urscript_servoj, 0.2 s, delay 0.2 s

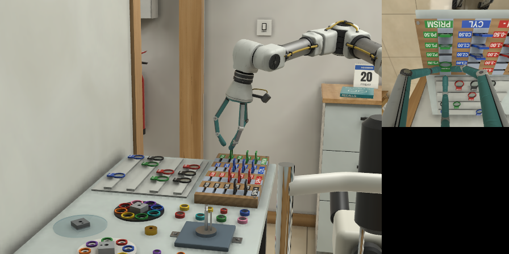R joints 118 60 -112 122 89 -76 -3, 576 -270 80, 19 1 -98, 44 89 10, 22, tips 0 -19 199, 17 10 200, -12 7 198. Torso joints 289. Base. Camera 243 1353 542, 26 -93 -24, -96 -27 0
servoj([2.0595, 1.0502, -1.9616, 2.1232, 1.5529, -1.3327, -0.0500])
rq_move(223)
set_thumb([0.000, -0.019, 0.199])
set_index([0.017, 0.010, 0.200])
set_middle([-0.012, 0.007, 0.198])
set_torso([0.289])
set_base([0.000, 0.000, 0.0000])

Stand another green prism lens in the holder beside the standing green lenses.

servoj([2.0710, 1.0937, -1.9542, 2.1906, 1.5498, -1.3555, -0.0250])
rq_move(245)
set_thumb([0.000, -0.015, 0.198])
set_index([0.013, 0.004, 0.198])
set_base([0.000, 0.000, 0.0002])
